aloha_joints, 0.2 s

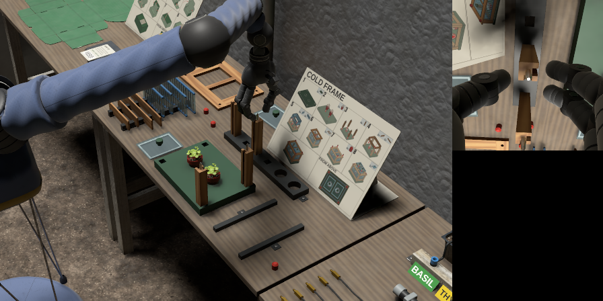R joints 121 34 -126 93 -72 24 -36, 837 -276 968, 0 -1 -100, -100 -1 0, 38, tips 0 -31 176, 15 29 178, -15 30 178. Torso joints 595. Base. Camera -245 -1785 2237, 43 67 -61, 84 -54 -1
[2.116, 0.592, -2.204, 1.621, -1.251, 0.422, -0.631, 0.25, 0.000, -0.031, 0.176, 0.015, 0.029, 0.178, -0.015, 0.030, 0.178, 0.595, 0.000, 0.000, 0.000]

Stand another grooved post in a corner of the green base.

[2.109, 0.594, -2.204, 1.624, -1.246, 0.415, -0.629, 0.24, 0.000, -0.030, 0.176, 0.015, 0.030, 0.178, -0.015, 0.030, 0.178, 0.595, 0.000, 0.000, 0.000]
